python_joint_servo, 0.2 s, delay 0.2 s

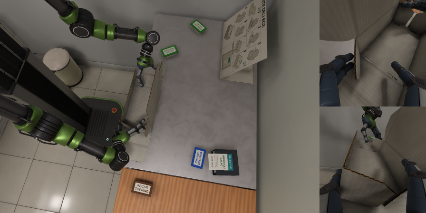R joints 16 12 49 48 -105 -57, 472 -113 51, 32 92 -21, 87 -20 45, 126, tips 0 -77 145, 12 73 147, -12 91 137. L joints 10 14 61 50 -108 2, 533 121 58, 33 -65 -68, -88 -47 1, 86, tips 0 52 146, 12 -51 147, -12 -51 147. Torso joints 844. Base. Camera 675 -381 1084, -6 33 -94, 99 14 -2
right.servo_j([0.286, 0.214, 0.851, 0.832, -1.824, -0.995])
right.gripper.move(0.126)
right.move_thumb(0.000, -0.077, 0.145)
right.move_index(0.012, 0.073, 0.147)
right.move_middle(-0.012, 0.091, 0.137)
left.servo_j([0.175, 0.243, 1.073, 0.874, -1.880, 0.028])
left.gripper.move(0.086)
left.move_thumb(0.000, 0.052, 0.146)
left.move_index(0.012, -0.051, 0.147)
left.move_middle(-0.012, -0.051, 0.147)
torso.move(0.844)
base.move(0.000, 0.000, 0.000)

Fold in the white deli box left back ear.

right.servo_j([0.280, 0.262, 0.744, 0.834, -1.829, -0.999])
right.move_thumb(0.000, -0.074, 0.145)
right.move_index(0.012, 0.074, 0.146)
right.move_middle(-0.012, 0.076, 0.146)
left.servo_j([0.116, 0.143, 1.220, 0.962, -1.857, 0.264])
left.gripper.move(0.075)
left.move_thumb(0.000, 0.045, 0.146)
left.move_index(0.012, -0.046, 0.147)
left.move_middle(-0.012, -0.046, 0.147)
